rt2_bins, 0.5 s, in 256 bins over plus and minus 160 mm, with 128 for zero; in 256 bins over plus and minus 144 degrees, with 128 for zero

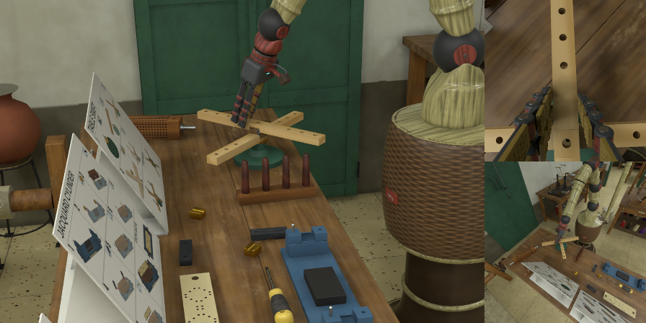R 522 -245 900, 21 -30 -93, -82 -57 0, 31. Base. Camera 1078 1466 1536, -28 -88 -39, -95 32 -3

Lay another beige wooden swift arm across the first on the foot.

0 128 128 109 128 128 128 225 128 128 128
